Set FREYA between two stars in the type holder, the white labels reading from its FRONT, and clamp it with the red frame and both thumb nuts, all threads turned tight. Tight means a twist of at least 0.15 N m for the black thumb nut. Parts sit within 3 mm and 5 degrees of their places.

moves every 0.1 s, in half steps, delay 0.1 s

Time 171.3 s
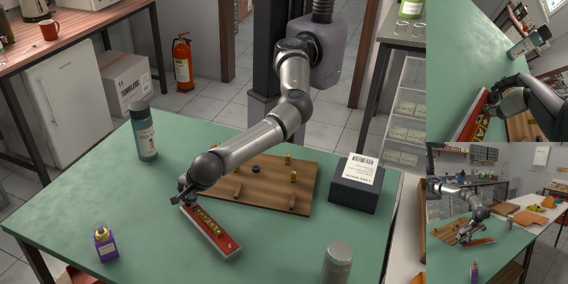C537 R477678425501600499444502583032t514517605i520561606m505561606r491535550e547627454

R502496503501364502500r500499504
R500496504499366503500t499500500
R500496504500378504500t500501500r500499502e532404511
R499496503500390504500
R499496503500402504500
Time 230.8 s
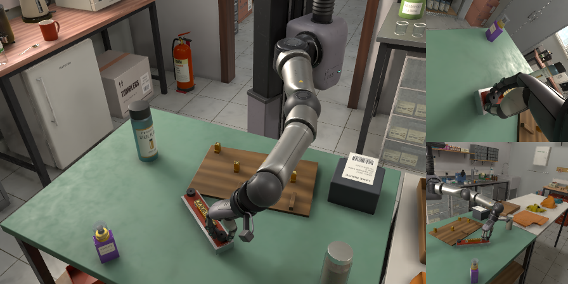C537 R498677396501600501411500546022t512521604i520556606m505555605r491536547e552628454

R501492502498444501500t501497500r500499504
R503490501497410499500e606474508
R502488503500386500500i500501500r500499505e598456513
R499490505501374502500r500499504e564420514
R497494506500376504500r500499504e513380515
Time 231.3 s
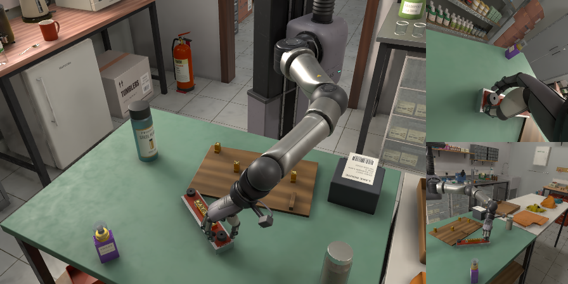C537 R498676395502600500400502494032t513517604i520562606m505561605r491534552e568624454

R497496506499380503500
R498498504499384503500
R499498503499386503500
R501498502499382503500
R504498500499376503500e299438572
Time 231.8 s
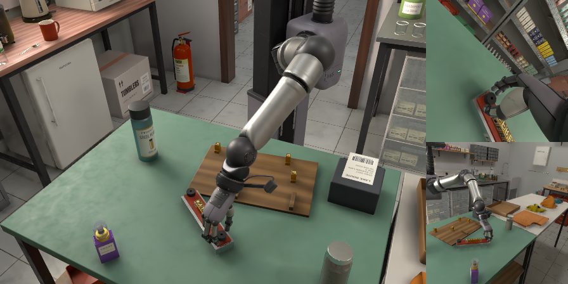C537 R497675396501600501439501421032t513517604i520562606m505561605r491534555e557595460

R506498499498368501500
R506498499498360501500
R504498500498356501500e394568517
R503502501498356501500
R499504503498376501500
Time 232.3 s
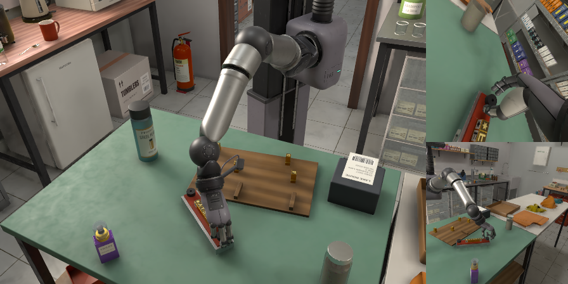C537 R498675395499600500532501405032t513517604i520562606m505561605r491534555e522591471

R499506505500402500500
R497504506500440500500
R499500505500470500500
hold
hold
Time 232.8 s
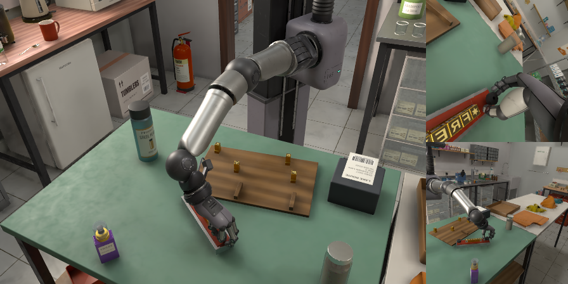C537 R498677395499600500578501437032t513517605i520562606m505561605r491534555e515610468

hold
R502498503500502500500t500503500i500495500m500496500
R502498503500504500500t500505500i500493500m500495500
R502496503500506500500t500505500i500493500m500495500
R503496501500508500500t500504500i500492499m500495500
R503498501500524500500t500504500i500493499m500495500
